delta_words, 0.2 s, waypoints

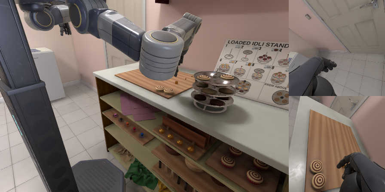R 140 215 719, 0 100 -3, -12 3 99, 48, tips 15 3 125, 15 90 126, 7 44 74, -10 40 66, -21 39 59. L -578 63 1188, 0 100 0, -1 0 -100, 96, tips 15 12 123, 21 -106 124, 4 -106 125, -13 -107 122, -28 -104 102. Base. Camera 1230, 0 44 90, 100 1 0

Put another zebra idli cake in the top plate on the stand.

R left 12 down 63 away 12 tipaway 1 cw 5 open 1t500500500i500500500m500500499r500500499l500500499 L right 1 B500500500
